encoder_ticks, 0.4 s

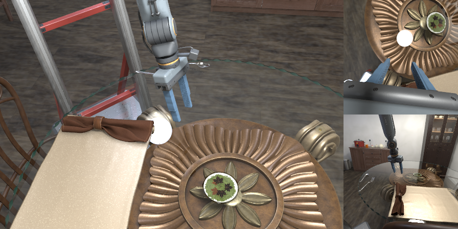R joints -4 51 110 43 2 116, 605 48 848, 29 4 -96, 42 -90 9, 68. Torso joints 782. Camera 1199 -381 1603, -58 38 -73, 58 81 -4
2003,2630,3304,2536,2068,3364,68,782

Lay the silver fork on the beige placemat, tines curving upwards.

1936,2573,3469,2368,1965,3565,47,782
